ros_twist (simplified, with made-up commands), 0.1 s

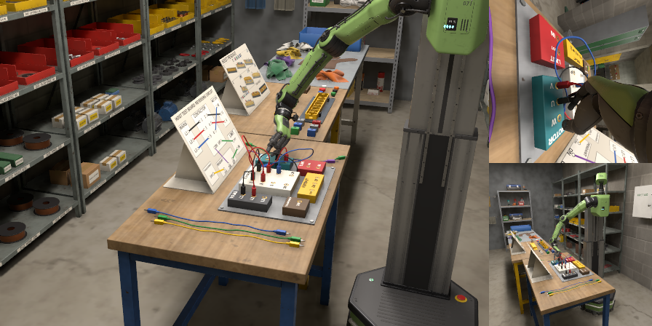R 131 -593 867, 41 -46 -79, 75 67 0, 12, tips 15 28 124, 16 66 125, 7 44 75, -10 41 66. Base. Camera 2037 -8 1676, -86 -31 -40, -35 94 1

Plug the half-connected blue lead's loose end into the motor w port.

twist: {linear: {x: 0.002, y: -0.008, z: 0.000}, angular: {x: 0.02, y: -0.02, z: -0.06}}
gripper: {position: 0.013}
thumb: {thumb_x: 0.000, thumb_y: 0.000, thumb_z: 0.000}
index: {index_x: 0.000, index_y: 0.000, index_z: 0.000}
middle: {middle_x: 0.000, middle_y: 0.000, middle_z: 0.000}
ring: {ring_x: 0.000, ring_y: 0.000, ring_z: 0.000}
cmd_vel: {linear: {x: 0.000, y: 0.000}, angular: {z: 0.00}}
